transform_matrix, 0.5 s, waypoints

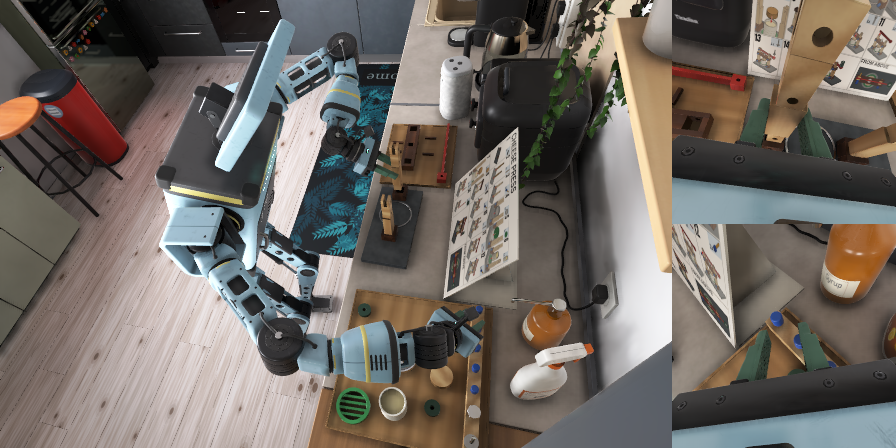R 685 -339 1009, 50 58 -65, 76 -65 1, 34. L 481 120 1045, 85 -15 -50, -17 -99 0, 33. Base. Camera 570 -752 2028, -21 55 -81, 98 12 -17
right matrix: 0.413 0.764 0.495 0.685 0.502 -0.645 0.577 -0.339 0.760 0.010 -0.650 1.009; gripper: 0.034
left matrix: 0.495 -0.166 0.853 0.481 -0.079 -0.986 -0.146 0.120 0.865 0.004 -0.502 1.045; gripper: 0.033
base: 0.000 0.000 0.000

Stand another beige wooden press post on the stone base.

right matrix: 0.413 0.764 0.495 0.685 0.501 -0.645 0.577 -0.339 0.760 0.010 -0.650 1.009
left matrix: 0.509 -0.174 0.843 0.487 -0.099 -0.985 -0.144 0.120 0.855 -0.010 -0.519 1.032; gripper: 0.023
